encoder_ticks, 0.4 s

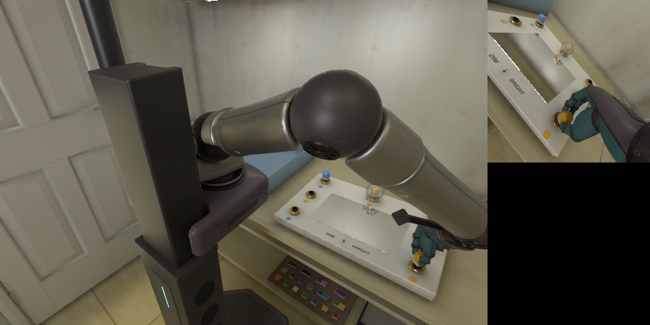R joints 106 67 45 86 -7 42 -94, 283 -444 75, 0 0 -100, 95 31 0, 17, tips 14 29 124, 24 61 125, 6 62 124, -10 41 57, -22 41 51. Torso joints 707. Base. Camera -309 -426 606, 64 59 -49, 65 -75 -5
3249,2810,2563,3026,1969,2531,978,17,14,29,124,24,61,125,6,62,124,-10,41,57,-22,41,51,707,0,0,2048

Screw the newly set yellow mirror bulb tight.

3165,2656,2424,3281,2225,1979,1377,3,18,51,116,22,50,121,6,54,121,-10,43,56,-21,42,51,707,0,0,2048
